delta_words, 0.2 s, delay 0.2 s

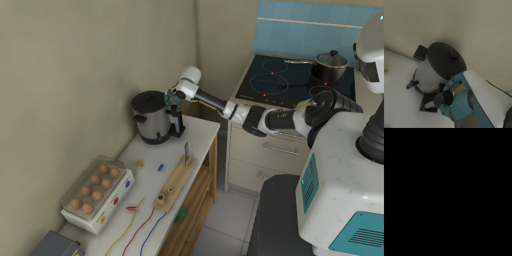R -126 730 911, 0 100 0, -75 0 66, 30, tips 13 25 124, 24 68 125, 7 71 125, -10 43 56, -22 42 51. Base. Camera 945, -4 69 72, 100 6 0

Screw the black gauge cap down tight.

R away 1 tipaway 0 open 15t502491500i500508500m500505500r500498505l501498505 B500500500
